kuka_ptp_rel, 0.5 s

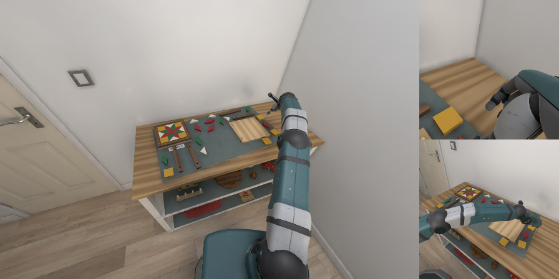R joints 16 63 37 36 41, 863 -202 133, 34 31 -89, 67 -74 0, 29, tips 15 16 124, 15 77 125, 6 43 74. Torso joints 546. Base. Camera 21 177 680, 71 4 -71, 6 -100 0

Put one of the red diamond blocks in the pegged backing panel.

PTP_REL {A1 0.10, A2 2.58, A3 7.53, A4 -9.82, A5 -0.84}
GRIP(29.1)
